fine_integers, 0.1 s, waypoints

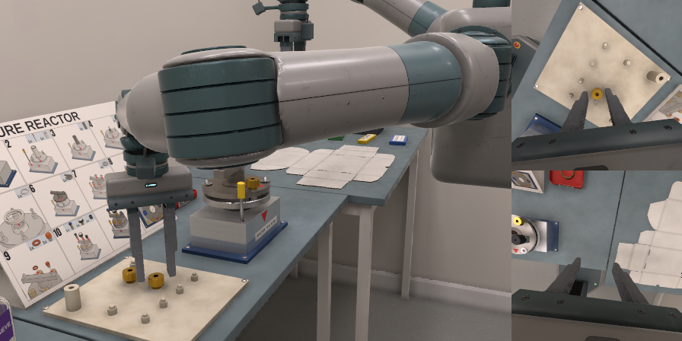R 473 -132 268, 0 0 -100, 0 -100 0, 70. L 511 408 39, 0 0 -100, 72 69 0, 38. Base. Camera 42 1028 414, 40 -88 -27, -91 -41 -2
47340,-13195,26840,31393,16,27,7043,51127,40818,3879,-12261,-28894,7,3848,0,0,0

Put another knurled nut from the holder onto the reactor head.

47346,-13221,26815,31410,10,50,7043,51127,40818,2679,-12266,-28908,6,3848,2,20,5
